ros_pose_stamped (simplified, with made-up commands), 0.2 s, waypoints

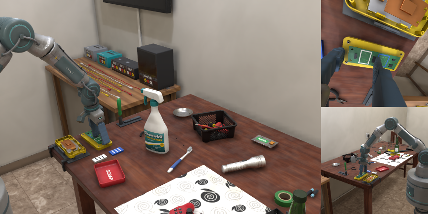R 551 -324 34, 20 4 -98, 71 68 17, 72. Base. Camera -770 -752 780, 90 9 -42, 8 -100 -5
pose: {position: {x: 0.5508, y: -0.3237, z: 0.0338}, orientation: {x: 0.396, y: 0.913, z: 0.058, w: 0.083}}
gripper: {position: 0.0720}
base: {forward: 0.0000, left: 0.0000, turn_left: 0.000}

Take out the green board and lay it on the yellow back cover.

pose: {position: {x: 0.5509, y: -0.3234, z: 0.0331}, orientation: {x: 0.397, y: 0.912, z: 0.057, w: 0.083}}
gripper: {position: 0.0795}
